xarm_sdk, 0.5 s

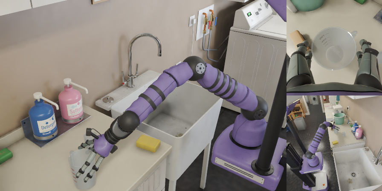R 479 643 1005, 50 50 -70, 70 -71 0, 126, tips 18 -74 147, 18 74 147, -18 74 147, -18 -74 147. Camera -198 1158 1793, 52 -68 -51, -80 -60 0
arm.set_servo_cartesian([479.4, 642.5, 1004.8, -179.9, -45.4, 44.6])
arm.set_gripper_position(850)
arm.move_thumb(18.4, -73.9, 146.6)
arm.move_index(18.4, 74.4, 146.8)
arm.move_middle(-18.4, 73.7, 146.7)
arm.move_ring(-18.4, -73.7, 146.7)

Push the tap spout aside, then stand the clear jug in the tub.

arm.set_servo_cartesian([480.1, 643.5, 1005.1, -179.8, -45.6, 44.6])
arm.set_gripper_position(748)
arm.move_thumb(18.4, -63.3, 146.9)
arm.move_index(18.4, 62.9, 147.2)
arm.move_middle(-18.4, 61.3, 147.0)
arm.move_ring(-18.4, -61.4, 147.0)
